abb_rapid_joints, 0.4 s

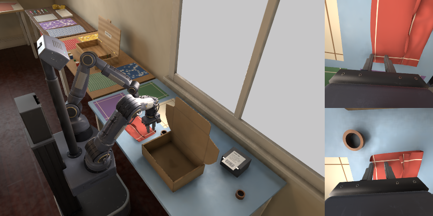R joints -3 26 14 106 -30 59 122, 429 -148 17, 0 0 -100, -100 -5 0, 31. L joints -23 34 7 101 -25 58 -43, 420 39 16, 0 0 -100, -100 -4 0, 31. Torso joints 344. Base. Camera -163 -1043 1070, 47 62 -63, 81 -58 3
T_ROB_R: MoveAbsJ [-3.2,25.9,14.0,105.9,-29.9,58.6,121.6], vmax, fine, tool0;
T_ROB_R: g_MoveTo 31.0;
T_ROB_L: MoveAbsJ [-23.4,33.8,7.0,101.0,-25.0,58.4,-42.5], vmax, fine, tool0;
T_ROB_L: g_MoveTo 31.0;
Set_torso [343.6];
Set_base [0.0,0.0,0.0];

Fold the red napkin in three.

T_ROB_R: MoveAbsJ [-3.2,26.8,13.6,106.4,-30.4,57.3,121.9], vmax, fine, tool0;
T_ROB_L: MoveAbsJ [-23.2,34.7,6.7,101.6,-25.4,57.0,-42.2], vmax, fine, tool0;
